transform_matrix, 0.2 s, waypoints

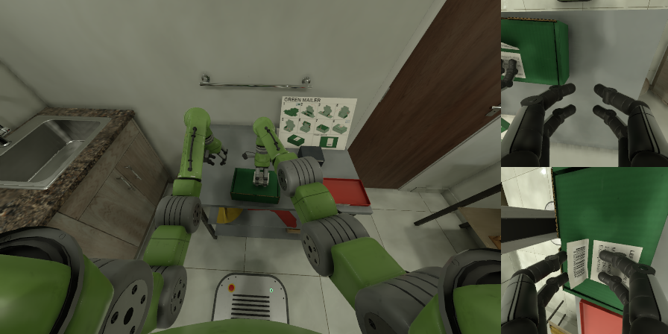R 548 -25 900, -41 1 -91, 91 -1 -41, 44, tips 19 -31 147, 18 29 146, -18 29 147, -18 -31 147. L 602 181 977, 14 -10 -99, 2 99 -10, 26, tips 18 21 146, 18 -21 147, -18 -21 147, -18 21 147. Base. Camera 106 4 1572, 61 3 -79, 5 -100 0
right matrix: 0.013 0.910 -0.415 0.548 1.000 -0.012 0.005 -0.025 0.000 -0.415 -0.910 0.900; gripper: 0.044; thumb: 0.019 -0.031 0.147; index: 0.018 0.029 0.146; middle: -0.018 0.029 0.147; ring: -0.018 -0.031 0.147
left matrix: -0.990 0.022 0.136 0.602 0.008 0.995 -0.102 0.181 -0.137 -0.100 -0.985 0.977; gripper: 0.026; thumb: 0.018 0.021 0.146; index: 0.018 -0.021 0.147; middle: -0.018 -0.021 0.147; ring: -0.018 0.021 0.147
base: 0.000 0.000 0.000

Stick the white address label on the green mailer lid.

right matrix: 0.013 0.907 -0.422 0.544 1.000 -0.012 0.007 -0.026 0.001 -0.422 -0.907 0.896; gripper: 0.074; thumb: 0.019 -0.040 0.147; index: 0.018 0.053 0.146; middle: -0.018 0.055 0.147; ring: -0.018 -0.040 0.147
left matrix: -0.991 0.022 0.134 0.603 0.008 0.995 -0.102 0.182 -0.136 -0.100 -0.986 0.976; gripper: 0.025; index: 0.018 -0.020 0.147; ring: -0.018 0.022 0.146
